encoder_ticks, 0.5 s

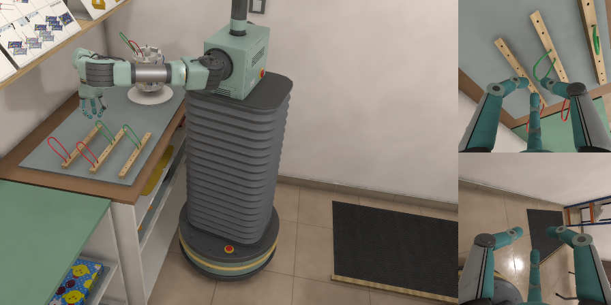R joints 19 26 -131 63 -134 72 72, -90 -394 469, -63 -53 -57, -78 42 47, 45, tips 0 -31 147, 27 15 146, -27 16 147. L joints 103 49 -114 96 -109 90 -151, 515 311 926, 0 0 -100, -98 -21 0, 23, tips 0 20 146, 17 -10 147, -17 -10 147. Torso joints 358. Base. Camera -494 1366 1781, 29 -75 -60, -92 -39 5
2267,2349,553,2767,523,2868,2863,45,0,-31,147,27,15,146,-27,16,147,3222,2609,755,3135,806,3072,331,23,0,20,146,17,-10,147,-17,-10,147,358,0,0,2048

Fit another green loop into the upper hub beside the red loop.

2267,2348,553,2767,523,2868,2862,45,0,-31,147,26,16,146,-27,16,146,3196,2608,755,3133,798,3048,344,23,0,19,146,17,-10,147,-17,-9,146,358,0,0,2048
